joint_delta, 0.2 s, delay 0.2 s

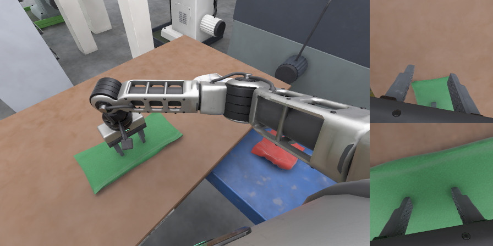R joints 62 4 -80 78 -119 91 51, 425 43 864, 0 0 -100, -34 94 0, 64. L joints 121 72 -120 124 -83 85 -41, 351 296 1033, 0 0 -100, 100 0 0, 55. Torso joints 465. Base. Head -19 52. Camera 111 -24 1330, 58 -20 -79, -32 -95 0

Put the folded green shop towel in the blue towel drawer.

R499496499491499496497479 L500499500499500500499500 E500500
